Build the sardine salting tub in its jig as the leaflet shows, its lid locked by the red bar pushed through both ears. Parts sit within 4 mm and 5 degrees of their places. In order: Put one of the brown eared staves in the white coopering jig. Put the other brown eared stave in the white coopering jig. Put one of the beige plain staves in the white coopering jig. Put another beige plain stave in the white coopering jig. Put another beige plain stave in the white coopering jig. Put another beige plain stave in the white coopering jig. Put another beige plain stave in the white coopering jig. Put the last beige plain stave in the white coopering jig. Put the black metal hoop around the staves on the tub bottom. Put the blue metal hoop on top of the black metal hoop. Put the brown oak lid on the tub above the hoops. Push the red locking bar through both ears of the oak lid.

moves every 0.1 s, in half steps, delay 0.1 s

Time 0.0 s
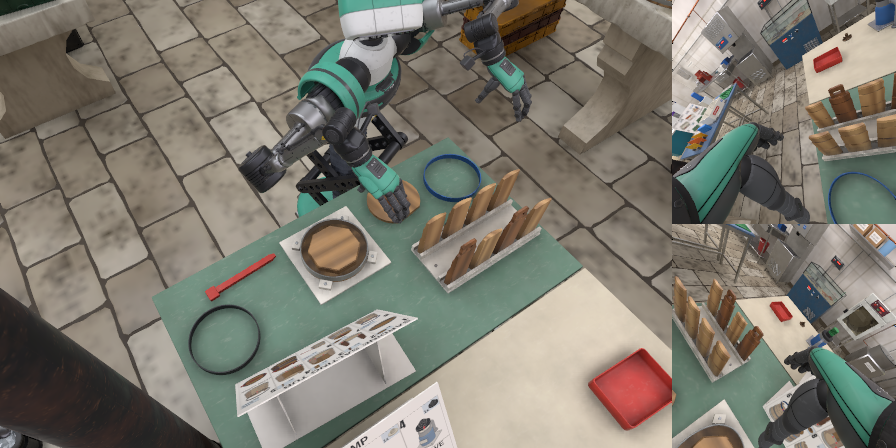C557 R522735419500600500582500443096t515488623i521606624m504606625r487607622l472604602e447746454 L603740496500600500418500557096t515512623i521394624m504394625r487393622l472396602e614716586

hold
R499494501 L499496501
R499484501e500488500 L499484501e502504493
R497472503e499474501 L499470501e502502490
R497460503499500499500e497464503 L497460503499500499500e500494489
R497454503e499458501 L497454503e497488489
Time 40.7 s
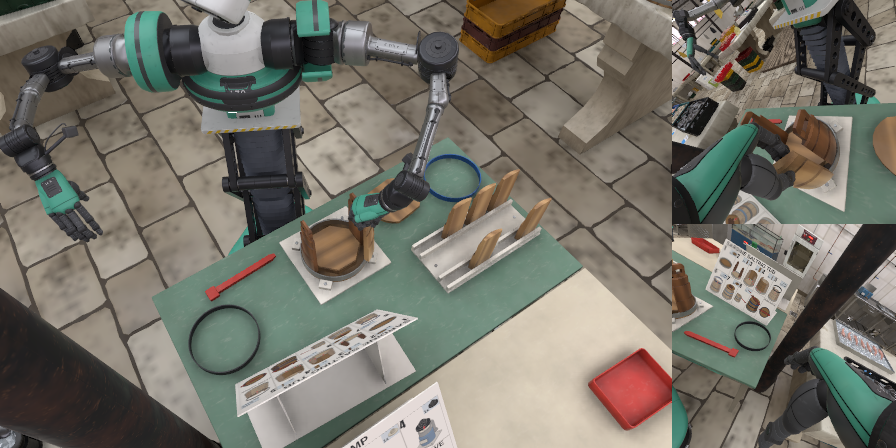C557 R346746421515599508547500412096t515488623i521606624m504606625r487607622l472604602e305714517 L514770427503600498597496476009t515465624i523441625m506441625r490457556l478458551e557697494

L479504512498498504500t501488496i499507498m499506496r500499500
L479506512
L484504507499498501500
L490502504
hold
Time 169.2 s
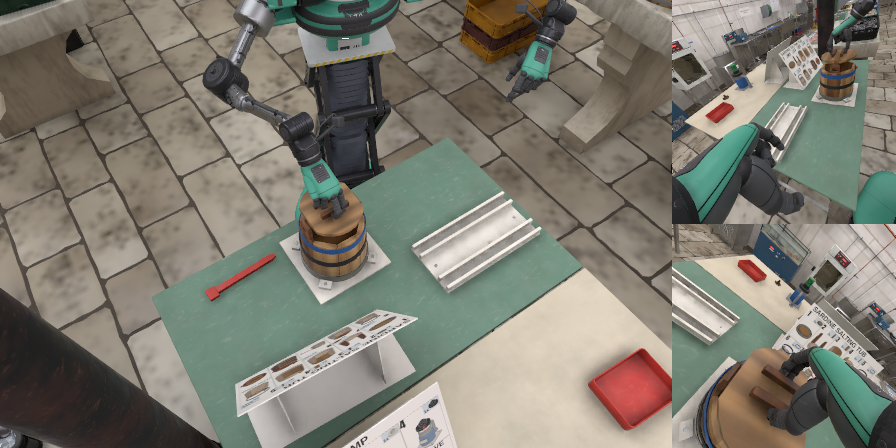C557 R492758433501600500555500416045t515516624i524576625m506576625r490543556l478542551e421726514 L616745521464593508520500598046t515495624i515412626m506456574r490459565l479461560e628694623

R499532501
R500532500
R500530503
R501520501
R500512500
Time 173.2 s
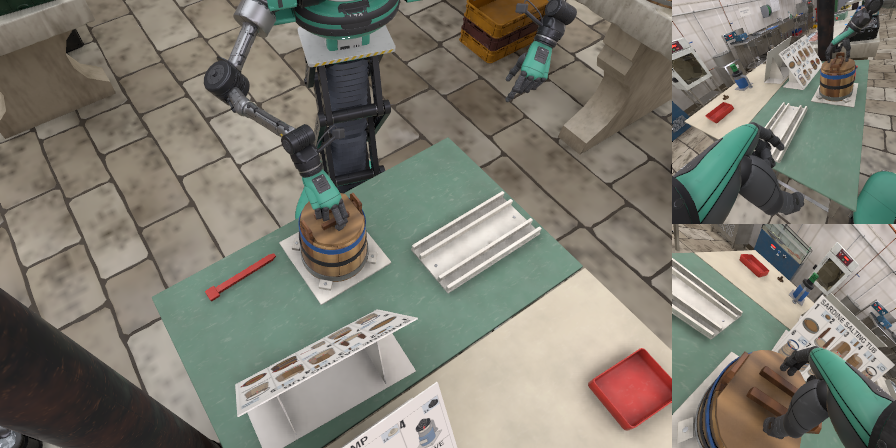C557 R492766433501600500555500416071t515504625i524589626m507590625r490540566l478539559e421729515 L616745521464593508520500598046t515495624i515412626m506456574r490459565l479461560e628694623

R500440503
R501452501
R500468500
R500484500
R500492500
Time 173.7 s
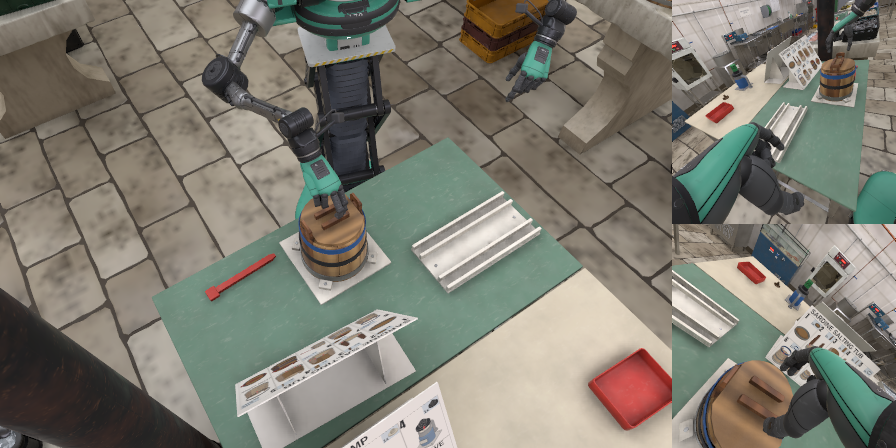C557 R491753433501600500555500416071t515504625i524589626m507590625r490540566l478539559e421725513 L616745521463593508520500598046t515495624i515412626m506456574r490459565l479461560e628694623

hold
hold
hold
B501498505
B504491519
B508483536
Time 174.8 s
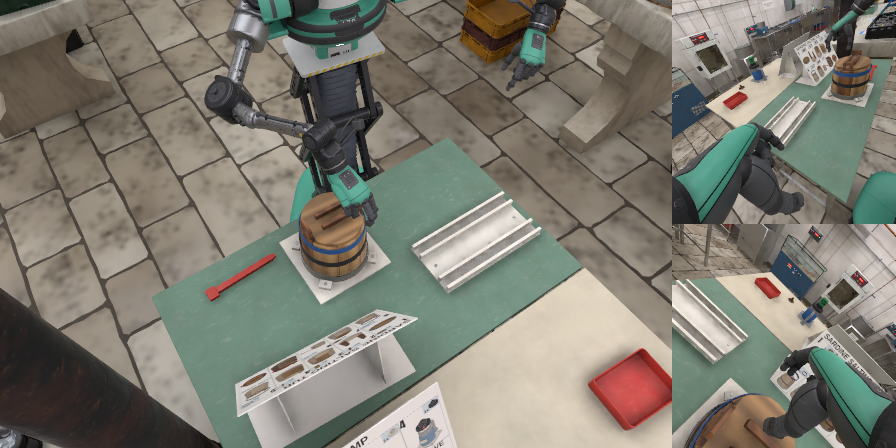C557 R513753424501600500571500429071t515504625i524589626m507590625r490540566l478539559e429725485 L616745536463593500499500600046t515495624i515412626m506456574r490459565l479461560e605693640

B510481543
B505488525
hold
hold
hold
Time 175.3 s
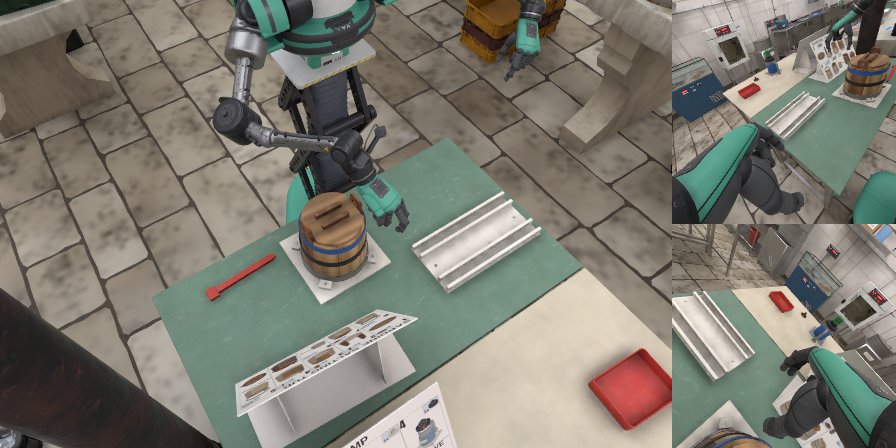C557 R525753420500600501578500437071t515504625i524589626m507590625r490540566l478539559e434725475 L616745543463593496489500599046t515495624i515412626m506456574r490459565l479461560e596693644

hold
L500500497
hold
hold
hold
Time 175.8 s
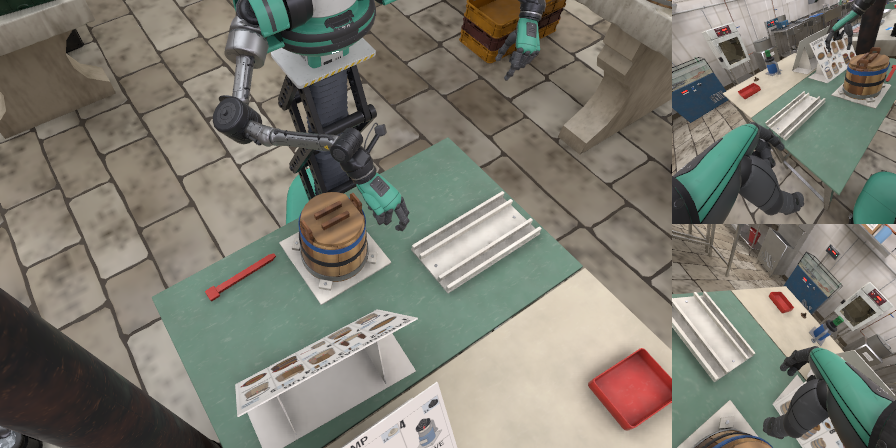C557 R525753421500600500578500437071t515504625i524589626m507590625r490540566l478539559e434725475 L616745543463593496489500599046t515495624i515412626m506456574r490459565l479461560e596694644

hold
hold
R468500495500502500500t500502500i500498500m500497500
R434500489500504500500t500507500i500492500m500492500
R399498484500506500500t500511500i500490500m500490500
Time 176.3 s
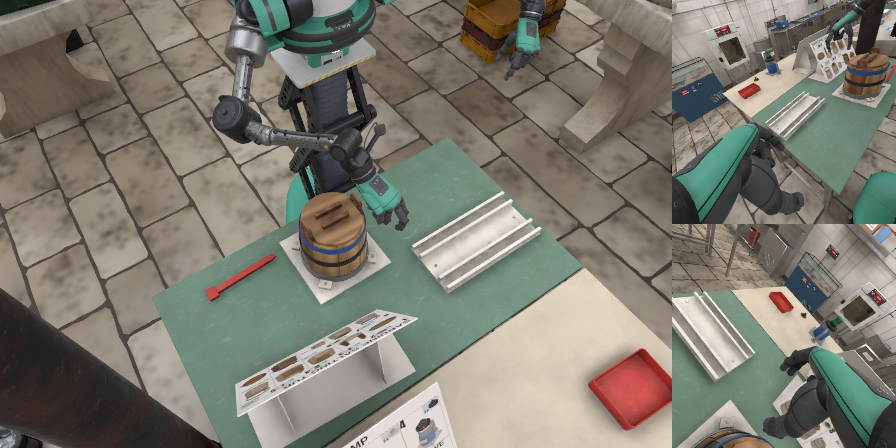C557 R523753421500600500578500437070t515504625i524589626m507589625r490540566l478539559e432725475 L616745543463593496489500599046t515495624i515412626m506456574r490459565l479461560e596694644

R380498485500508500500t500502500i500499500m500499500
R369500484500508500500t500509499i499496499m500495499r500500498l501500498
R369506484500508500500t500502500i500497500m500497500r500500501l501500500
R372512482501508501500t500503500r500500501
R373520480501508501500t500506500i500496500m500496500r499500500
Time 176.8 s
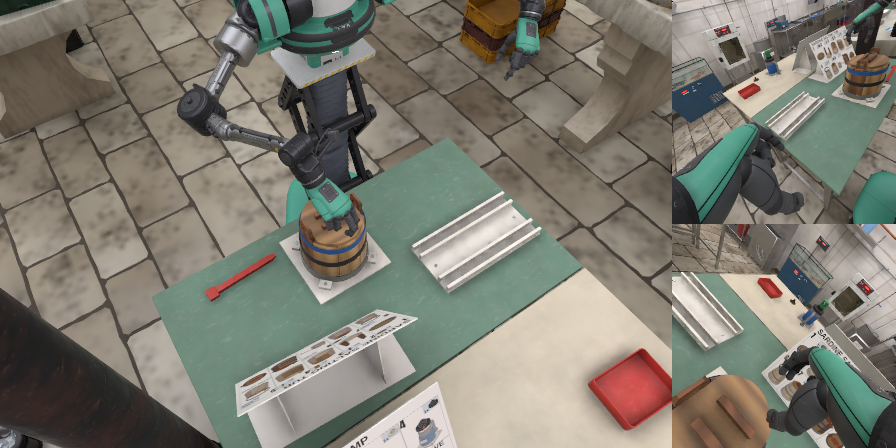C557 R493753417501600499573499432050t515515624i523580625m507580625r490540565l479539558e409722482 L616745543463593496489500599046t515495624i515412626m506456574r490459565l479461560e596694644

R375528482500508500500t500501500i500500499m499500500r499500500
R373534483500508500500t500499500i500501500m500501500
R376538483500508500500
R377544482500508500500
R382552483501508501500
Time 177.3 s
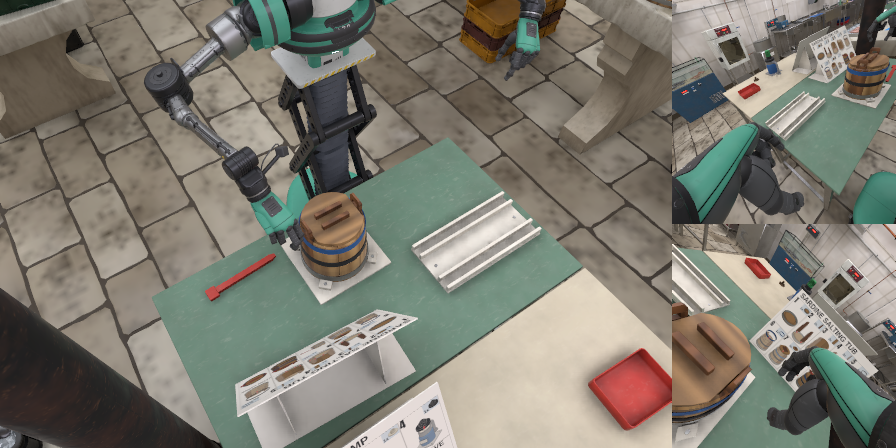C557 R458762411501600499568499426049t515515625i524579625m506579625r490540566l479539559e388708496 L616745543463593496489500599046t515495624i515412626m506456574r490459565l479461560e596694644

R384558483501508501500
R389564482500508500500
R390568481500508500500
R394576482500508500500
R399582481500508500500
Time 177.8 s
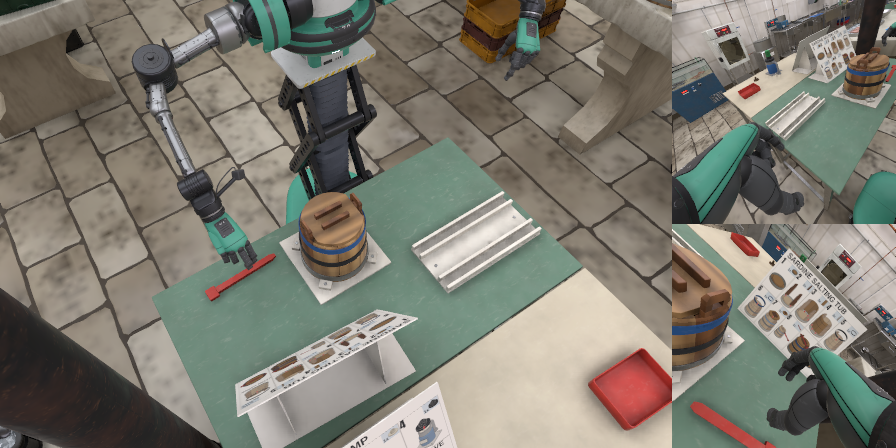C557 R432776407501600500563500422049t515515625i524579625m506579625r490540566l479539559e384703499 L616745543463593496489500599046t515495624i515412626m506456574r490459565l479461560e596694644

R403586482500508500500
R407586484499508501500
R424578487499506501500e521554488
R446568490
R475550494
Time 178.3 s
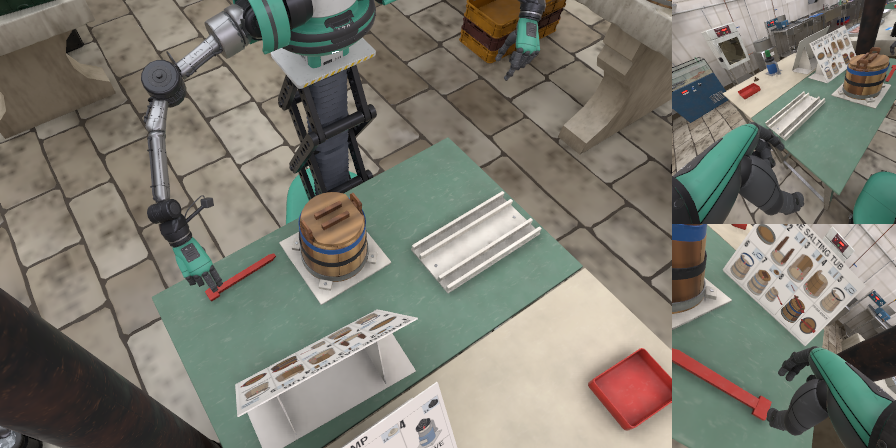C557 R408797403501600500558500418049t515515625i524579625m506579625r490540566l479539559e388714497 L616745543463593496489500599046t515495624i515412626m506456574r490459565l479461560e596693644

R492538500
R499522499500502503500
R500512500
hold
R500502500
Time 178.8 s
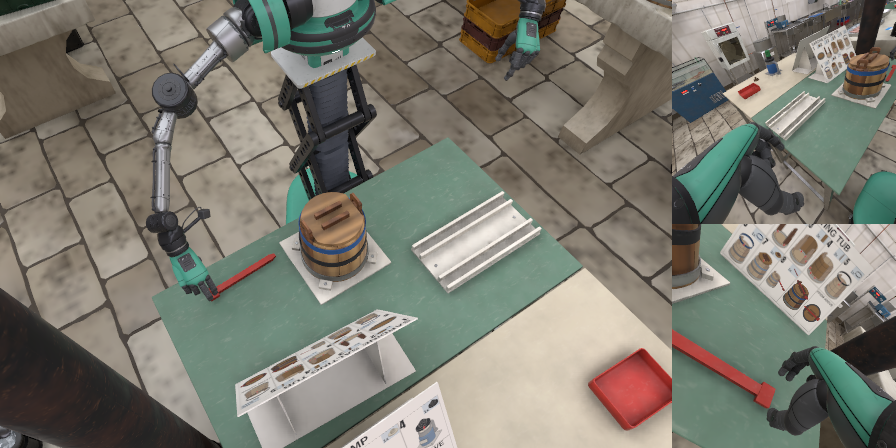C557 R404806402500600500557500418049t515515625i524579625m506579625r490540566l479539559e392722496 L616745543463593496489500599046t515495624i515412626m506456574r490459565l479461560e596693644

hold
R500500500
hold
hold
R501514499499498499500
R503530497499496499500
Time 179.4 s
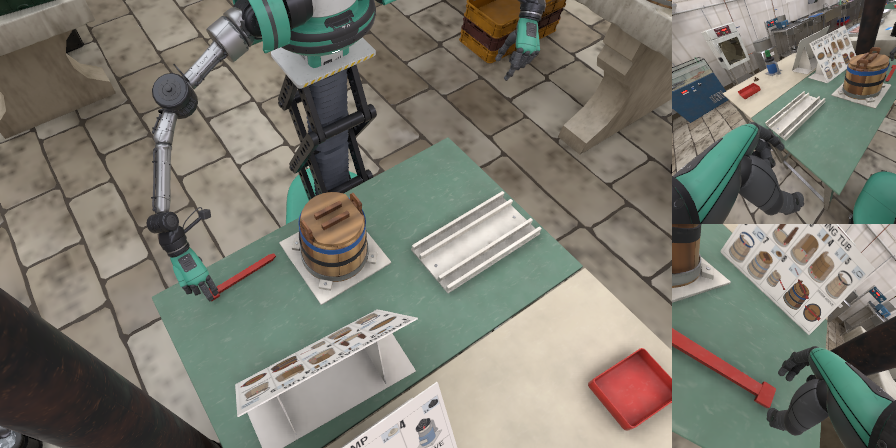C557 R404806402500600500557500418049t515515625i524579625m506579625r490540566l479539559e392722496 L616745543463593496489500599046t515495624i515412626m506456574r490459565l479461560e596693644

R503542497
R500542497500498500500
R500536500
R500526500
R500516500
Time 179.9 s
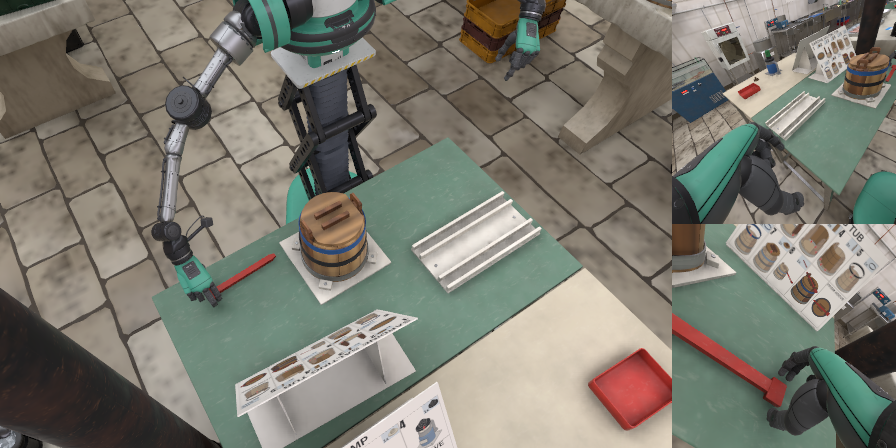C557 R404817402501600500559499419049t515515625i524579625m506579625r490540566l479539559e400731493 L616745543463593496489500599046t515495624i515412626m506456574r490459565l479461560e596693644

R500510500
hold
hold
hold
Rt500503500i500497500m500497500
Rt500505500i500495500m500495500
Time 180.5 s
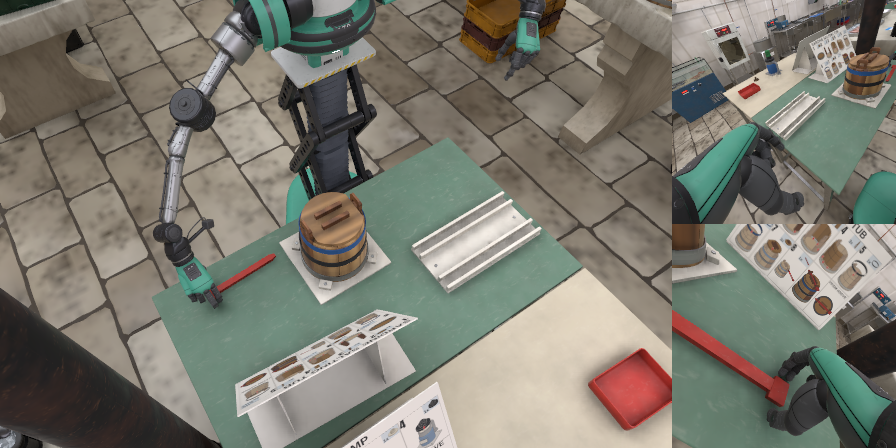C557 R405817402500600500559500419049t515515624i524579625m506579625r490540566l479539559e401731492 L616745543463593496489500599046t515495624i515412626m506456574r490459565l479461560e596693644

Ri500495500
R500502500t500505500i500495500m500495500
Rt500505500i500495500m500495500
Rt500505500i500495500m500495500
Rt500505500i500495500m500495500
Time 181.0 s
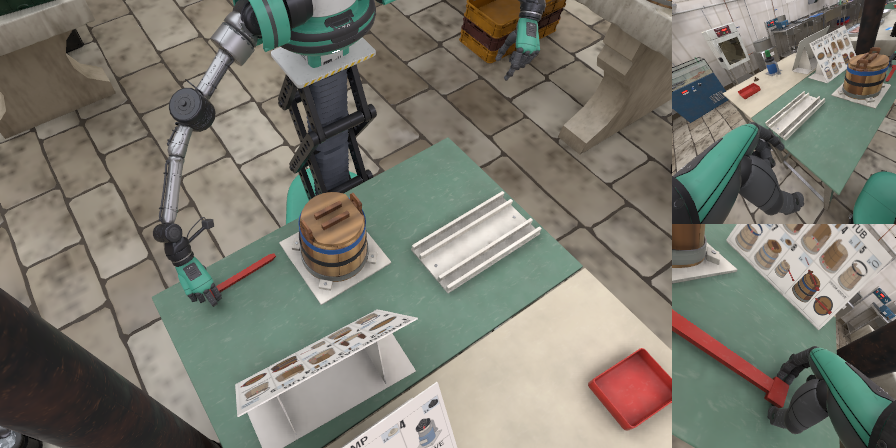C557 R404817402500600500559500419037t515518625i524570626m506570625r490540566l479539559e401731492 L616745543463593496489500599046t515495624i515412626m506456574r490459565l479461560e596693644

Rt500506500i500494500m500495500
Rt500503500i500494500m500495500
Rt500505499i500498499m500499499
Rt501512498i499496499m500497499r500500498l500500499
Rt501519496i499494498m500495498r500500497l500500497
Rt501521495i499492497m499493497
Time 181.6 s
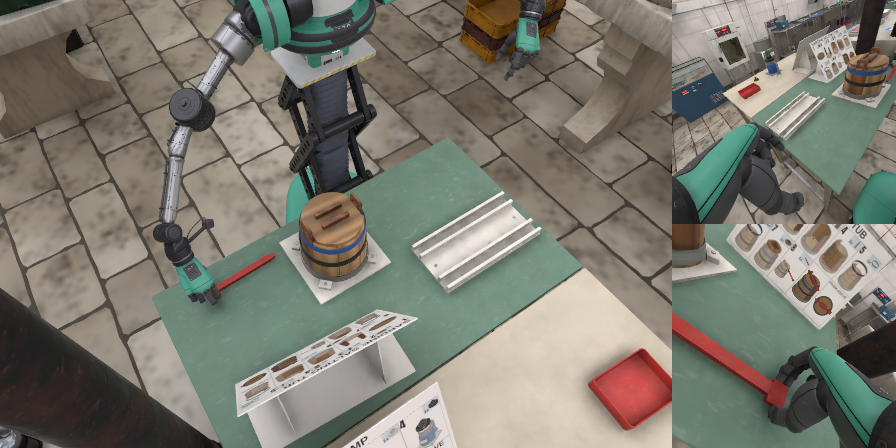C557 R405817402500600500559500419033t515519625i524567626m507567625r490540566l479539559e401731492 L616745543463593496489500599046t515495624i515412626m506456574r490459565l479461560e596693644

R500502500i499490497m499491497r500500497l501500497
Rr500500497
Rt502519496l501501498
Rr500501497l500501498
hold
Rr500501497l500500498
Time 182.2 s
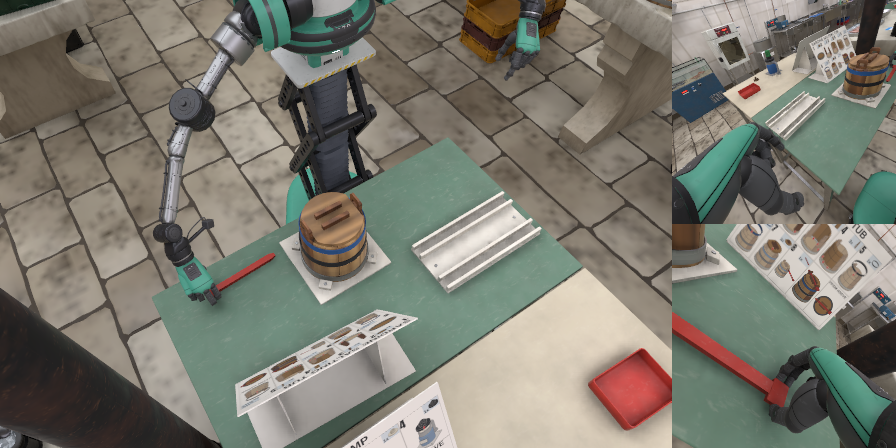C557 R405817402500600500559500419031t515521624i524567625m506567625r490540560l479540554e401731492 L616745543463593496489500599046t515495624i515412626m506456574r490459565l479461560e596693644

R500498500
R500486500r500501498l500501498
R499470499
R500448497
R503426494501502499500r500501499
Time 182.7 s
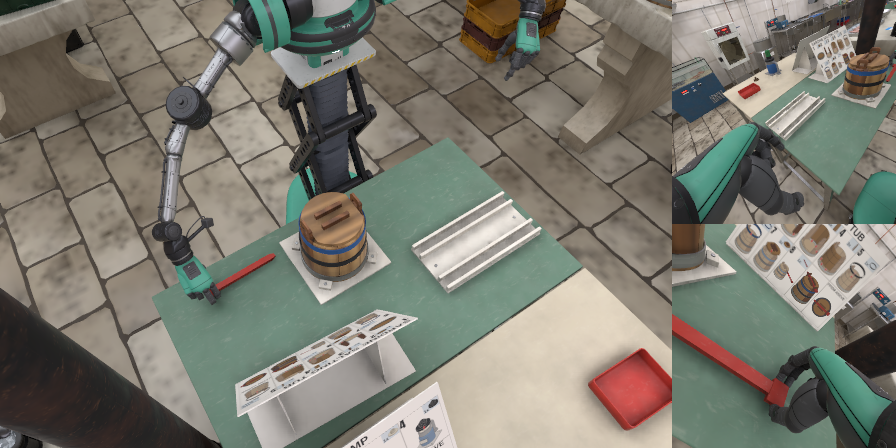C557 R404814402500600500559500419031t515521624i524567625m506566625r490541557l478542552e396727494 L616745543463593496489500599046t515495624i515412626m506456574r490459565l479461560e596693644

R512408480
R519396465502504496500
R522392454503504494500
R521392450503506494500
R527394453
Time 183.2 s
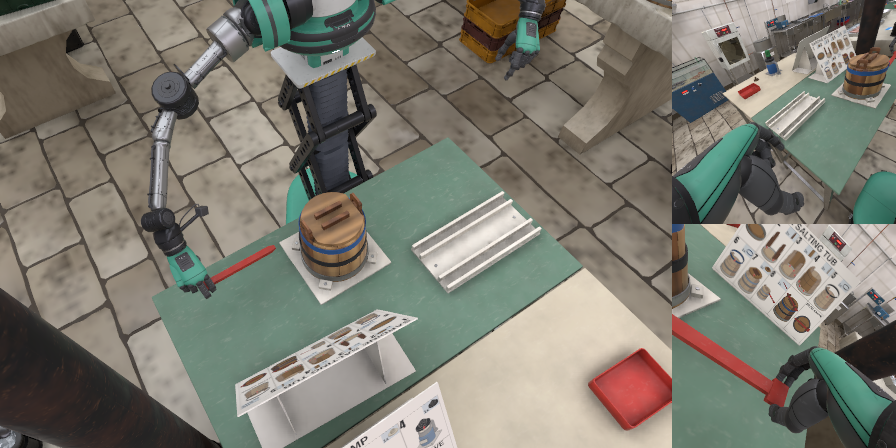C557 R408792395502600501557499418031t515521624i524567625m506566625r490542556l478542551e393719493 L616745543463593496489500599046t515495624i515412626m506456574r490459565l479461560e596693644

R532398461503504497500e520472472
R544416480503504497500
R552438500502504496500
R551470515
R539492518
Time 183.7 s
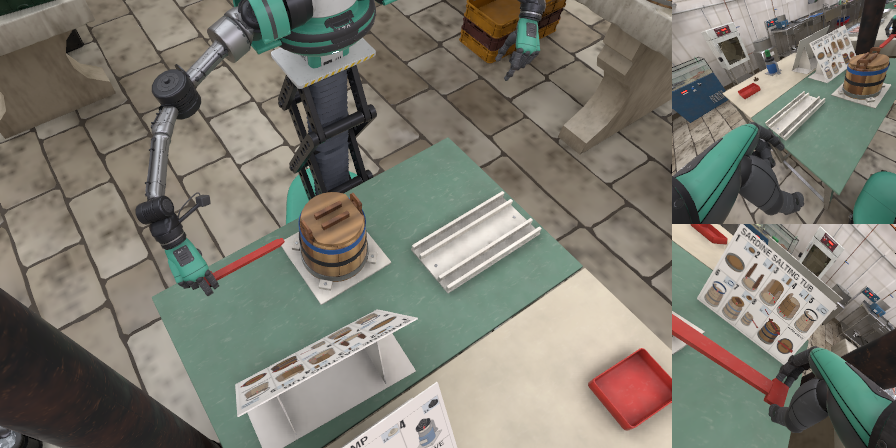C557 R418769388505600503553500415031t515521624i524567625m506566625r490542556l478542551e396713489 L616745543463593496489500599046t515495624i515412626m506456574r490459565l479461560e596694644

R527504516
R517506509
R508502506
R504500502
R501500501
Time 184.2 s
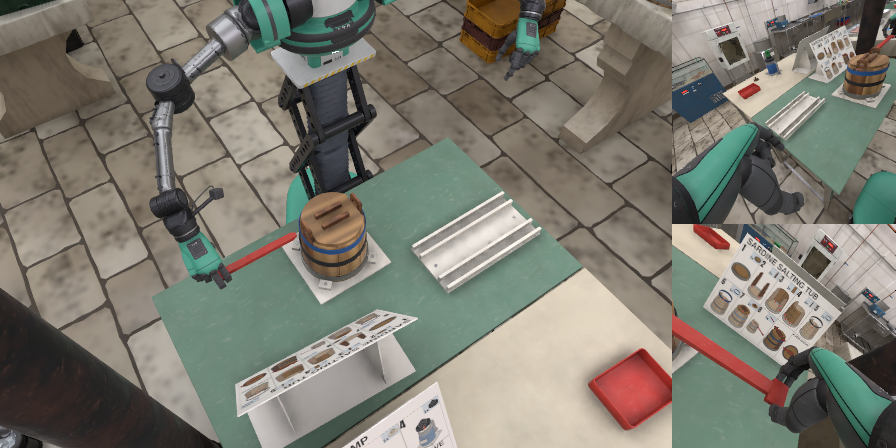C557 R424769391506600503553499415031t515521624i524567625m506566625r490542556l478542551e393711491 L616745543463593496489500599046t515495624i515412626m506456574r490459565l479461560e596694644

hold
hold
hold
R506500500500498503500
R511502500500496503500
R518502502498496504500
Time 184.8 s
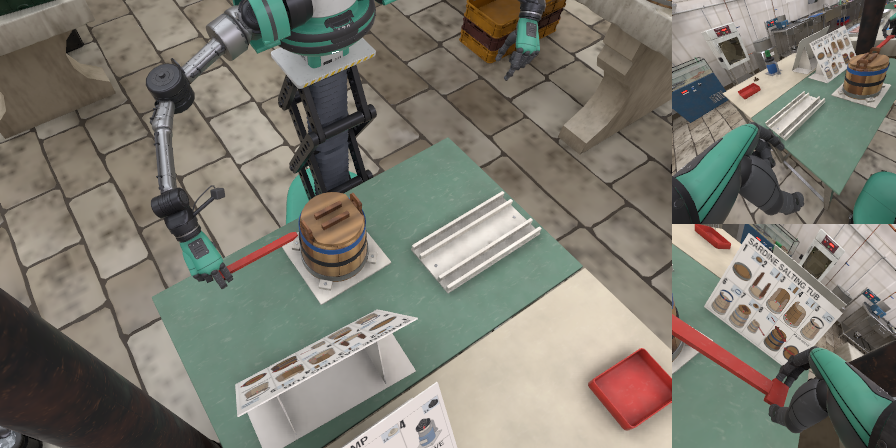C557 R425769391505600503554500416031t515521624i524567625m506566625r490542556l478542551e393712491 L616745543463593496489500599046t515495624i515412626m506456574r490459565l479461560e596694644

R518502502497496503500
R514500503
R510500504
hold
hold
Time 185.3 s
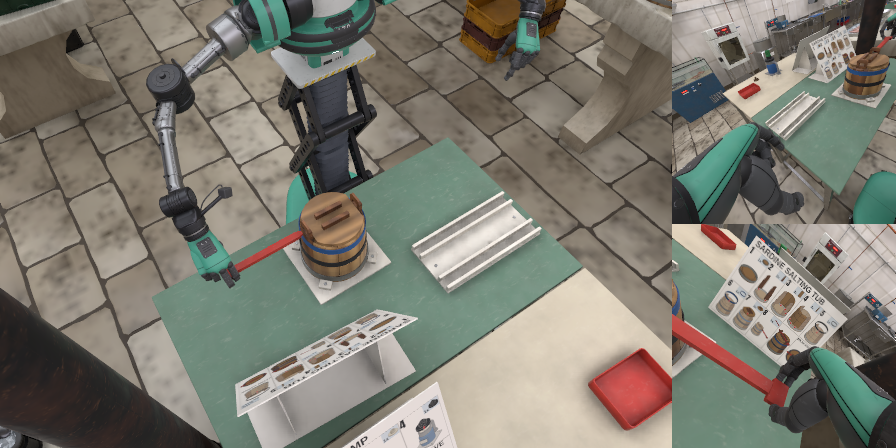C557 R428769392503600501556499417031t515521624i524567625m506566625r490542556l478542551e393712491 L616745543463593496489500599046t515495624i515412626m506456574r490459565l479461560e596694644

hold
R501498501
R503498503
R503498503
R503500503
R504500504
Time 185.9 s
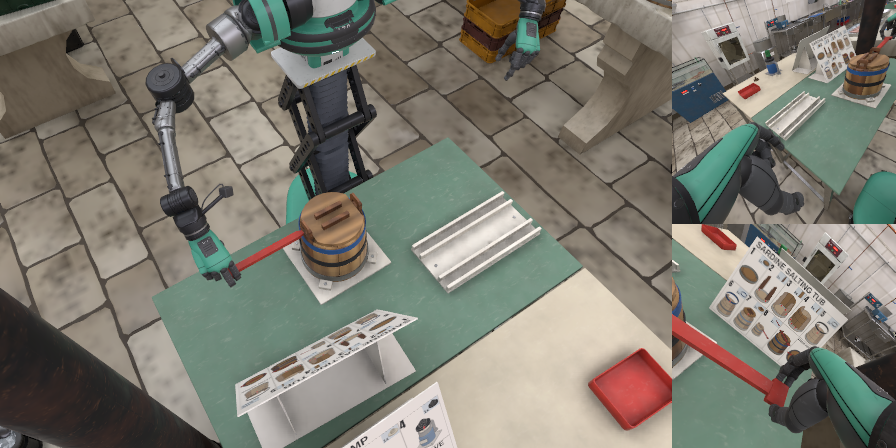C557 R429769392503600501556499417031t515521624i524567625m506566625r490542556l478542551e392711491 L616745543463593496489500599046t515495624i515412626m506456574r490459565l479461560e596694644

R508500506
R510498507
R510498507
R508498506
R511498506
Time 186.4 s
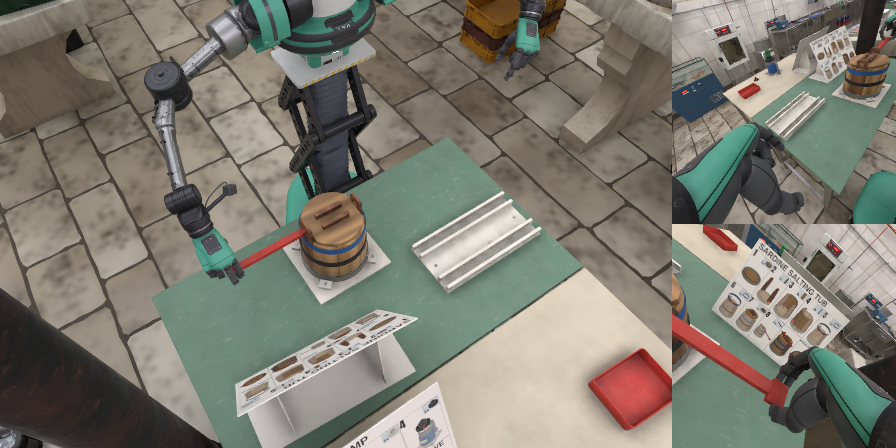C557 R431769394503600501556499417031t515521624i524567625m506566625r490542556l478542551e392711492 L616745543463593496489500599046t515495624i515412626m506456574r490459565l479461560e596694644

R511500506
R510500507
R510500507
R510498507
R508498506
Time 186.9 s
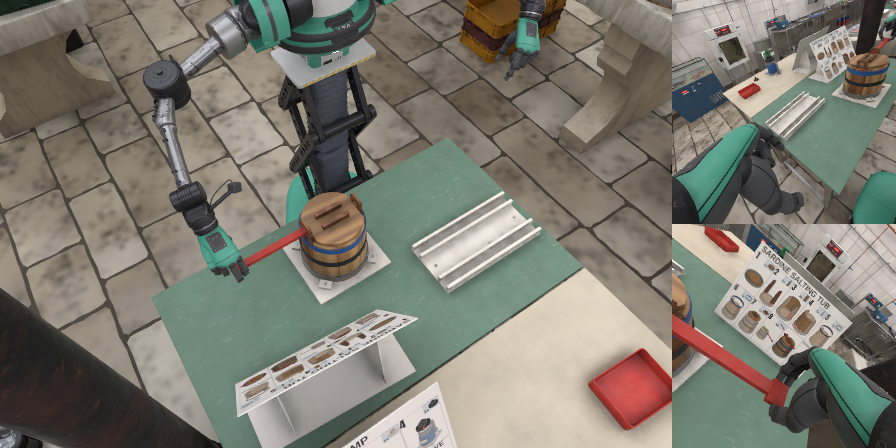C557 R434769395503600501556499417031t515521624i524567625m506566625r490542556l478542551e391710493 L616745543463593496489500599046t515495624i515412626m506456574r490459565l479461560e596694644

hold
hold
hold
R508500506501500501500
R521500513
R535500522
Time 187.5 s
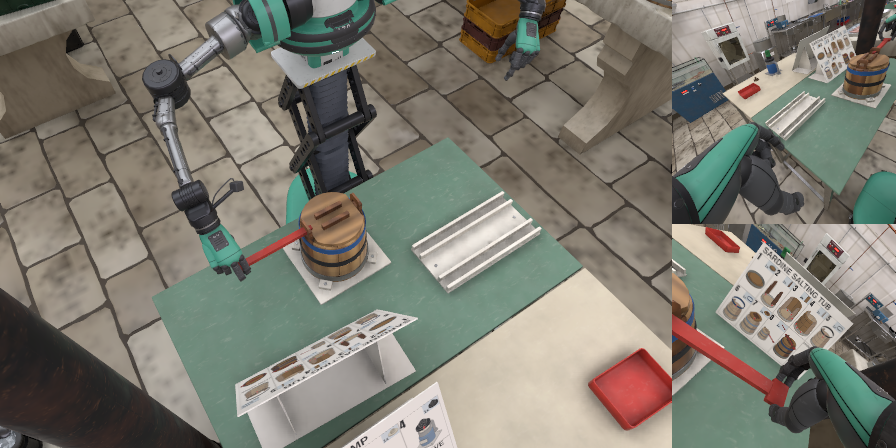C557 R435769396503600502556500417031t515521624i524567625m506566625r490542556l478542551e390710493 L616745543463593496489500599046t515495624i515412626m506456574r490459565l479461560e596694644

R542500526
R545500529
R547500529
R549500531
R549500531
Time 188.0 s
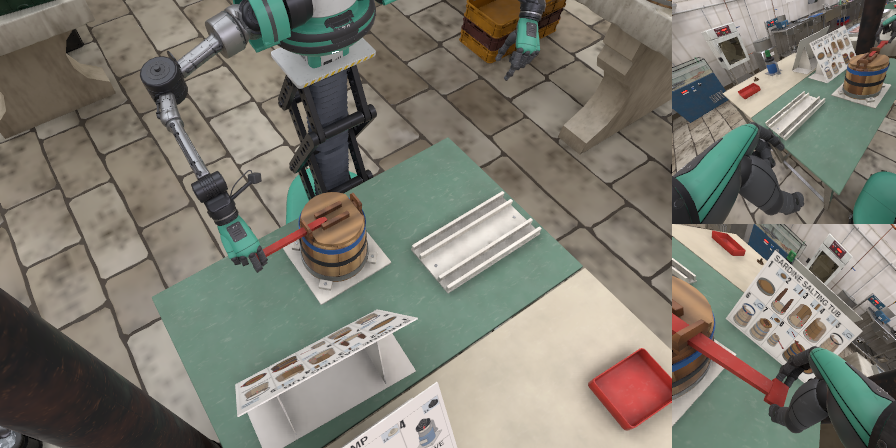C557 R446770404503600502556500417031t515521624i524567625m506566625r490542556l478542551e389708494 L616745543463593496489500599046t515495624i515412626m506456574r490459565l479461560e596694644

R546500531
R545500529
R538498525
R528498518
R514500509
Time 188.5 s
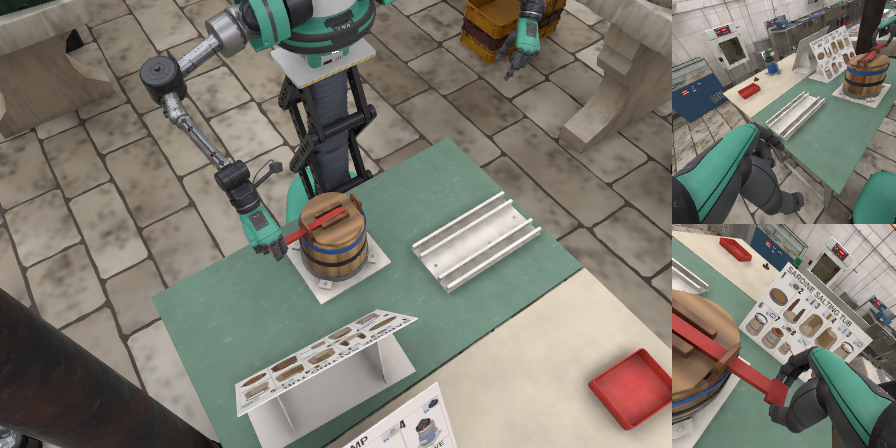C557 R457770410503600502556500417031t515521624i524567625m506566625r490542556l478542551e389708494 L616745543463593496489500599046t515495624i515412626m506456574r490459565l479461560e596694644

R507500504
hold
hold
hold
R501500501
R506500503
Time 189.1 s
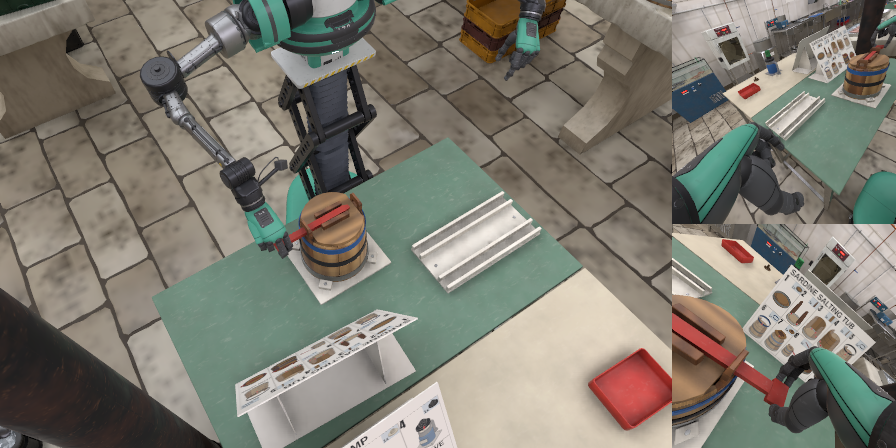C557 R459770412503600502556500417031t515521624i524567625m506566625r490542556l478542551e389709494 L616745543463593496489500599046t515495624i515412626m506456574r490459565l479461560e596694644

R508500506
R510498507
R510498507
R508500506
R508500506
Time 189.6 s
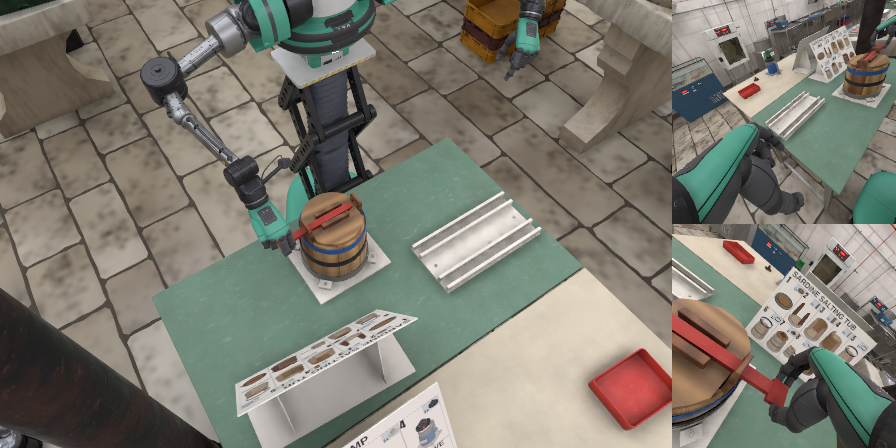C557 R461770413503600502556500417031t515521624i524567625m506566625r490542556l478542551e389709494 L616745543463593496489500599046t515495624i515412626m506456574r490459565l479461560e596694644

R510500507
R511500506
R511500506
R510498507
R510498507
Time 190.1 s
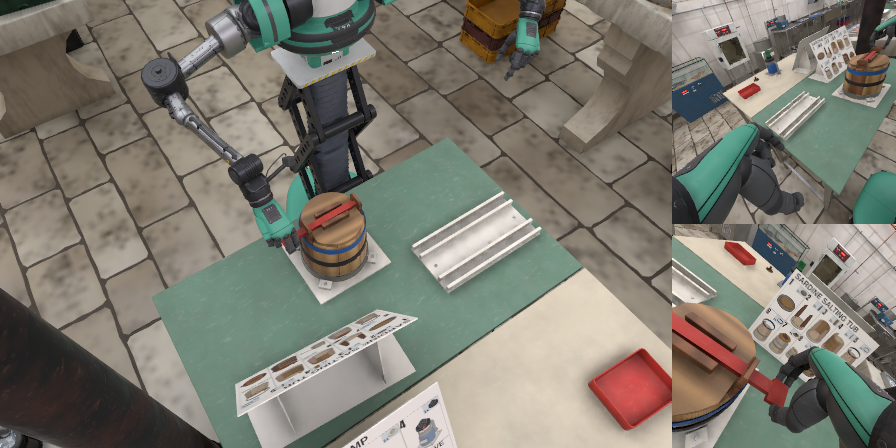C557 R463770415503600502556500417031t515521624i524567625m506566625r490542556l478542551e389709494 L616745543463593496489500599046t515495624i515412626m506456574r490459565l479461560e596694644

R508500506
R511500506
R510500507
R510500507
R508500506
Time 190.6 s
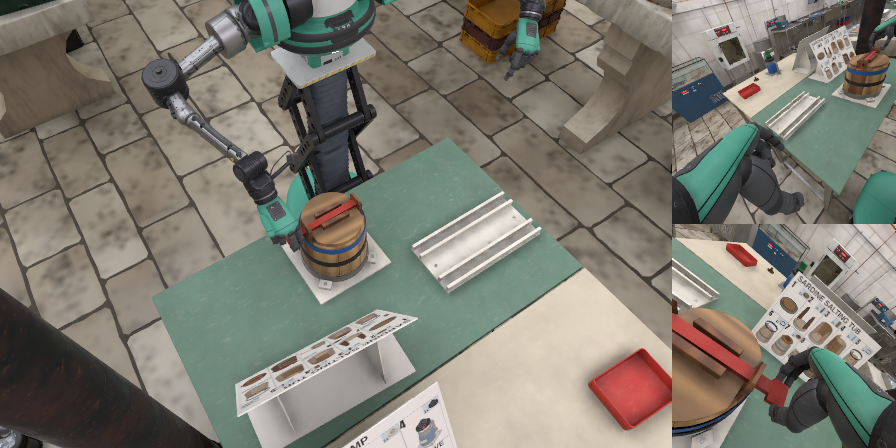C557 R466770416503600502556500417031t515521624i524567625m506566625r490542556l478542551e390710494 L616745543463593496489500599046t515495624i515412626m506456574r490459565l479461560e596694644

R511500506
R511500506
R510500507
R510500507
R510500507
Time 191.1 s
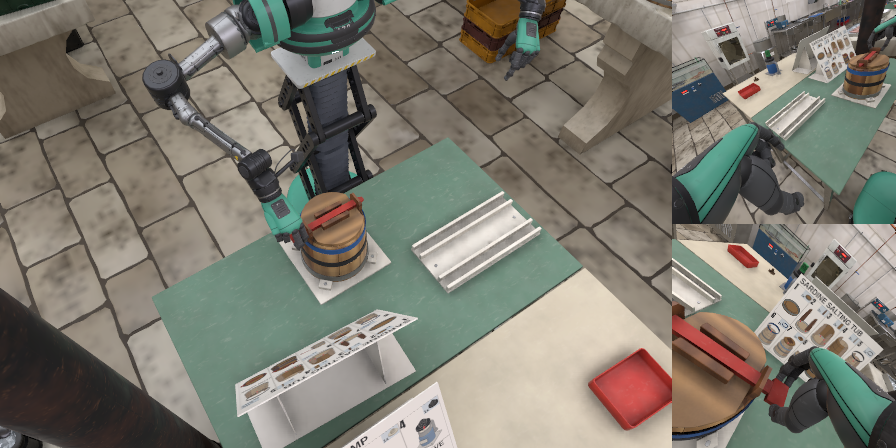C557 R468770418503600502556500417031t515521624i524567625m506566625r490542556l478542551e390710493 L616745543463593496489500599046t515495624i515412626m506456574r490459565l479461560e596694644

R508500506
R508500506
R508500506
R506500503
hold
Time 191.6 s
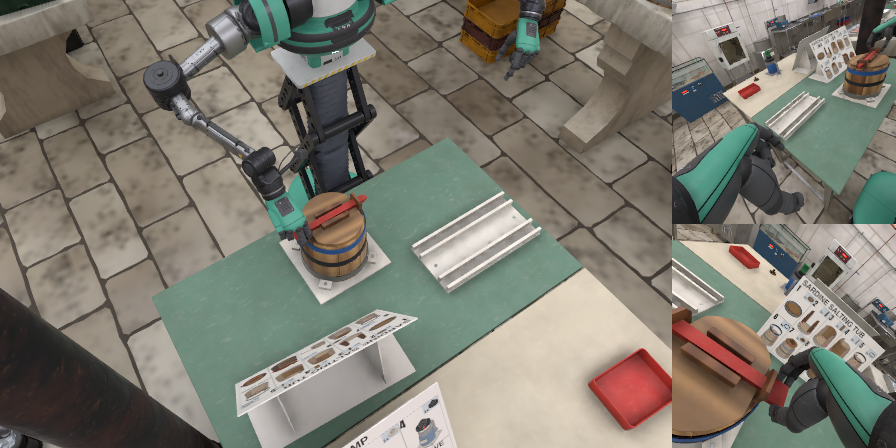C557 R471770419503600502556500417031t515521624i524567625m506566625r490542556l478542551e391711493 L616745543463593496489500599046t515495624i515412626m506456574r490459565l479461560e596694644

hold
Rt501510498i499495499m500496499
Rt500501500i500500501m500499500
Rt500499500i500501500m500501500
Rt500499500i500502500m500502500
Rt500498500i500502499m500502500
Rt500498500i500503500m500503500
Rt500493500i500510500m500510500r500500503l500499501
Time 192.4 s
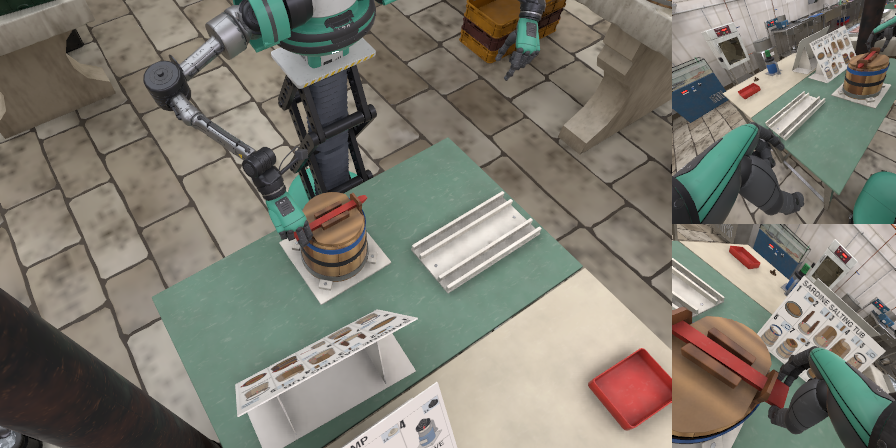C557 R471770419503600502556500417036t515518625i524569625m506569625r490542556l478542551e391711493 L616745543463593496489500599046t515495624i515412626m506456574r490459565l479461560e596694644

Rt500493500i500511500m500512500r500499504l501497503
Rt500496500i500509500r500497505l501498505
Rr500499506l500499503
Rl500500502
Rr500501503l500500502
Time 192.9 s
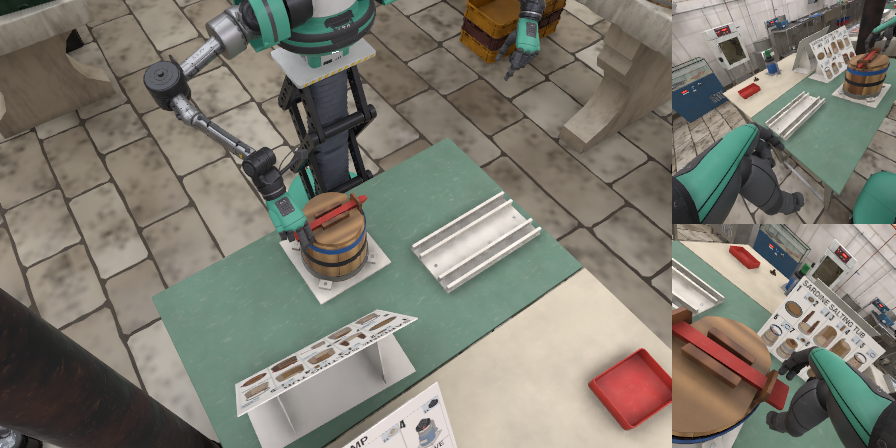C557 R471770419503600502556500417055t515512625i524581626m506581625r490540562l479539556e391711493 L616745543463593496489500599046t515495624i515412626m506456574r490459565l479461560e596694644

Rr500500502
Rl501500502
R499494499
R497484500l500500502
R494470497
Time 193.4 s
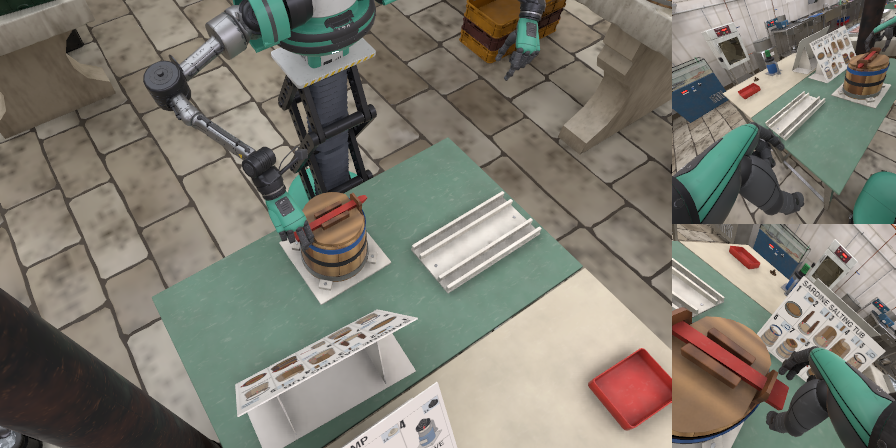C557 R470769419503600502556500417055t515512625i524581626m506581625r490540566l479539558e391711493 L616745543463593496489500599046t515495624i515412626m506456574r490459565l479461560e596694644

R490460496l500500501
R480452488
R468448481
R458446474
R454446472
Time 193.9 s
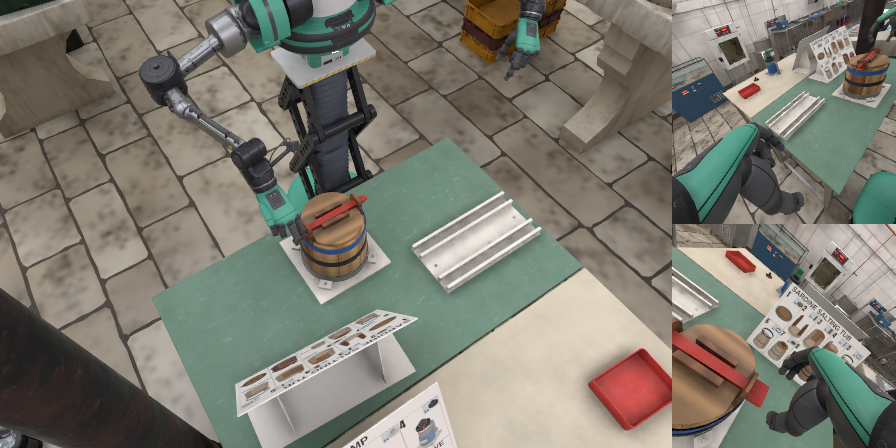C557 R464757415503600502556500417055t515512625i524581626m506581625r490540566l479539560e389706494 L616745543463593496489500599046t515495624i515412626m506456574r490459565l479461560e596694644

R457452475
R464462479
R475472485
R483482491
R492490494
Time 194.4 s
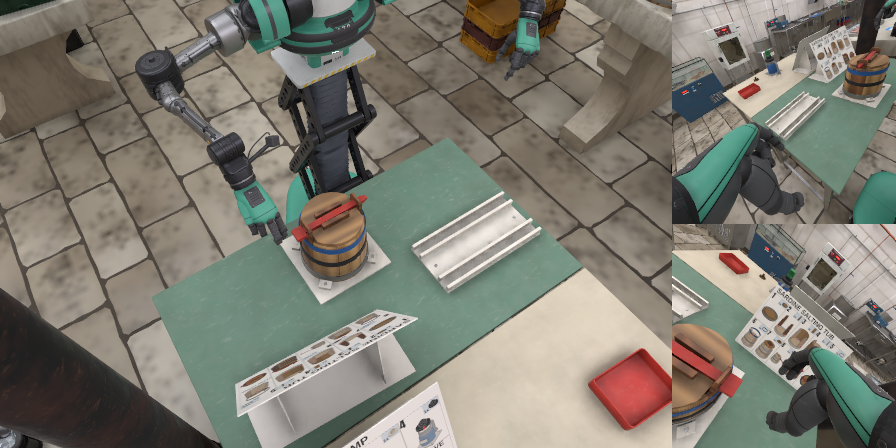C557 R457748411503600502556500417055t515512625i524581626m506581625r490540566l479539560e388704495 L616745543463593496489500599046t515495624i515412626m506456574r490459565l479461560e596694644

hold
R500498500
hold
hold
hold
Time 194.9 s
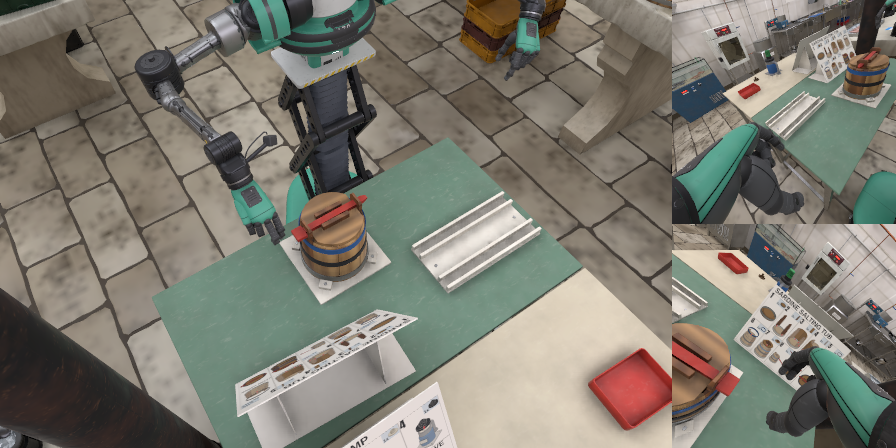C557 R456747410503600502556500417055t515512625i524581626m506581625r490540566l479539560e388704495 L616745543463593496489500599046t515495624i515412626m506456574r490459565l479461560e596694644

hold
hold
hold
hold
hold
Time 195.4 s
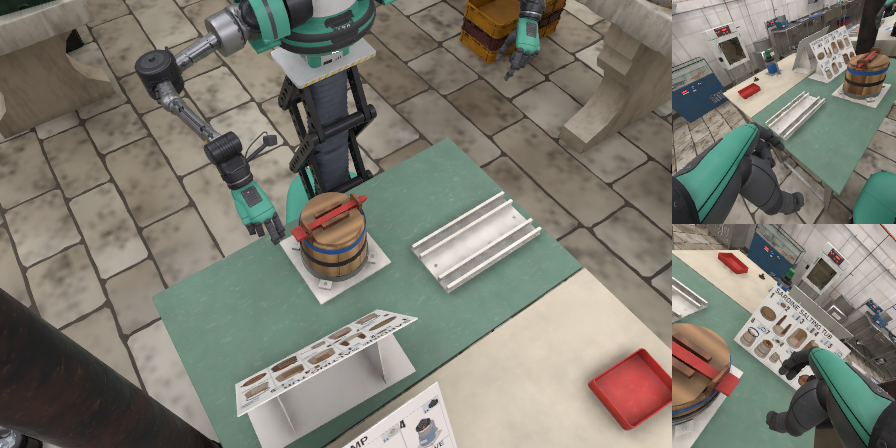C557 R456747410503600502556500417055t515512625i524581626m506581625r490540566l479539560e388704495 L616745543463593496489500599046t515495624i515412626m506456574r490459565l479461560e596694644

done
